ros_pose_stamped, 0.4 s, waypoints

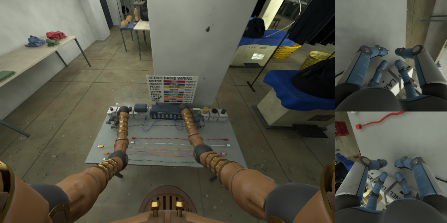R 721 -315 51, -7 -64 -76, 76 47 -46, 39, tips 0 -29 179, 30 0 179, 0 29 178, -29 0 179. L 746 528 50, 13 63 -77, -58 67 46, 38, tips 0 29 179, 29 0 179, 0 -29 179, -29 0 178. Base. Head 0 50. Camera 116 1 973, 64 0 -77, 0 -100 0
right_pose: {position: {x: 0.7210, y: -0.3153, z: 0.0511}, orientation: {x: 0.401, y: 0.849, z: -0.326, w: 0.114}}
right_gripper: {position: 0.0390}
right_thumb: {thumb_x: 0.0000, thumb_y: -0.0291, thumb_z: 0.1788}
right_index: {index_x: 0.0299, index_y: 0.0004, index_z: 0.1790}
right_middle: {middle_x: 0.0003, middle_y: 0.0295, middle_z: 0.1785}
right_ring: {ring_x: -0.0292, ring_y: -0.0002, ring_z: 0.1789}
left_pose: {position: {x: 0.7459, y: 0.5283, z: 0.0497}, orientation: {x: -0.270, y: 0.900, z: 0.302, w: 0.160}}
left_gripper: {position: 0.0379}
left_thumb: {thumb_x: 0.0000, thumb_y: 0.0288, thumb_z: 0.1787}
left_index: {index_x: 0.0290, index_y: 0.0002, index_z: 0.1789}
left_middle: {middle_x: 0.0000, middle_y: -0.0287, middle_z: 0.1789}
left_ring: {ring_x: -0.0291, ring_y: 0.0000, ring_z: 0.1785}
base: {forward: 0.0000, left: 0.0000, turn_left: 0.000}
head: {pan: -0.001, tilt: 0.872}

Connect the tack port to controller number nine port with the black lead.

right_pose: {position: {x: 0.7204, y: -0.3150, z: 0.0312}, orientation: {x: 0.403, y: 0.849, z: -0.323, w: 0.112}}
right_gripper: {position: 0.0360}
right_thumb: {thumb_x: 0.0000, thumb_y: -0.0261, thumb_z: 0.1788}
right_index: {index_x: 0.0269, index_y: 0.0004, index_z: 0.1790}
right_middle: {middle_x: 0.0003, middle_y: 0.0275, middle_z: 0.1785}
right_ring: {ring_x: -0.0262, ring_y: -0.0002, ring_z: 0.1789}
left_pose: {position: {x: 0.7458, y: 0.5280, z: 0.0292}, orientation: {x: -0.273, y: 0.901, z: 0.299, w: 0.158}}
left_gripper: {position: 0.0344}
left_thumb: {thumb_x: 0.0000, thumb_y: 0.0258, thumb_z: 0.1787}
left_index: {index_x: 0.0260, index_y: 0.0002, index_z: 0.1789}
left_middle: {middle_x: 0.0000, middle_y: -0.0257, middle_z: 0.1789}
left_ring: {ring_x: -0.0271, ring_y: 0.0000, ring_z: 0.1785}
base: {forward: 0.0001, left: 0.0000, turn_left: 0.000}
